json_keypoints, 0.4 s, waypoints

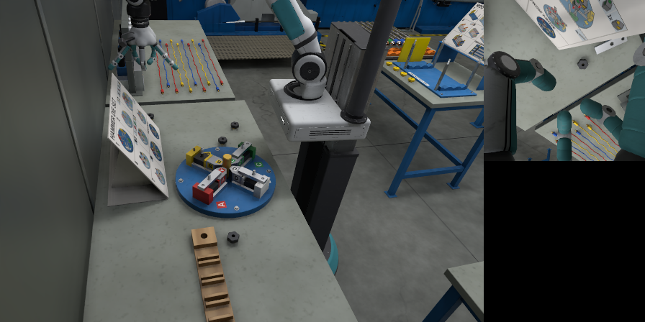R 634 -142 288, 0 1 -100, 2 -100 -1, 40, tips 0 -28 133, 113 -37 129, 16 22 132, -16 23 133, -112 -37 130. Base. Camera 520 1104 835, -18 -76 -62, -98 16 8
{"arm": {"points": [634.4, -143.1, 407.6, 633.7, -112.4, 287.8, 634.9, -171.9, 287.4], "thumb": [0.0, -28.3, 132.8], "index": [112.7, -36.8, 129.3], "middle": [15.9, 22.0, 132.2], "ring": [-16.3, 22.6, 133.0], "little": [-112.0, -36.5, 129.9]}, "base": [0.0, 0.0, 0.000]}

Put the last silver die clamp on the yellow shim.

{"arm": {"points": [705.1, -212.5, 394.3, 709.3, -182.7, 274.4, 700.5, -241.7, 274.2], "index": [112.1, -36.6, 130.0], "middle": [16.0, 22.1, 132.2], "ring": [-16.4, 22.7, 132.9], "little": [-113.0, -36.7, 128.9]}, "base": [0.2, -0.4, 0.000]}
